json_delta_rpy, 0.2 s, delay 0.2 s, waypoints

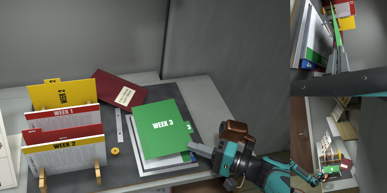R 437 -350 891, 98 14 -10, 9 7 99, 0. Base. Camera 294 137 1572, 38 -59 -71, -81 -58 5

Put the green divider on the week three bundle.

{"arm": {"position": {"x": 0.2, "y": 0.2, "z": -21.4}, "rotation": {"roll": -1.0, "pitch": 0.2, "yaw": 0.4}}, "base": {"forward": -0.3, "left": 0.9, "turn_left": 0.0}}
